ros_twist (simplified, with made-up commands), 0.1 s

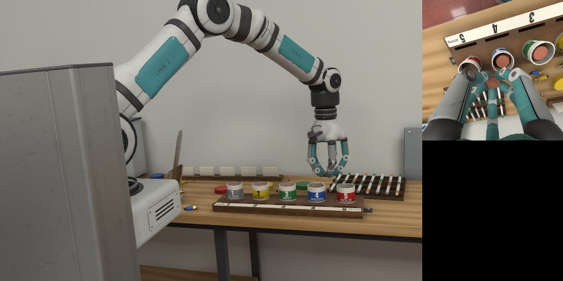R 583 -357 98, 0 1 -100, 92 38 0, 23, tips 0 -19 147, 19 -6 146, 12 16 147, -11 15 147, -18 -6 146. Base. Camera -591 -510 427, 91 38 -18, 37 -92 -9

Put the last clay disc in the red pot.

twist: {linear: {x: -0.052, y: -0.129, z: -0.025}, angular: {x: 0.02, y: 0.00, z: 0.09}}
gripper: {position: 0.008}
thumb: {thumb_x: 0.000, thumb_y: 0.000, thumb_z: 0.000}
index: {index_x: 0.000, index_y: 0.000, index_z: 0.000}
middle: {middle_x: 0.000, middle_y: 0.000, middle_z: 0.000}
ring: {ring_x: 0.000, ring_y: 0.000, ring_z: 0.000}
little: {little_x: 0.000, little_y: 0.000, little_z: 0.000}
cmd_vel: {linear: {x: 0.000, y: 0.000}, angular: {z: 0.00}}
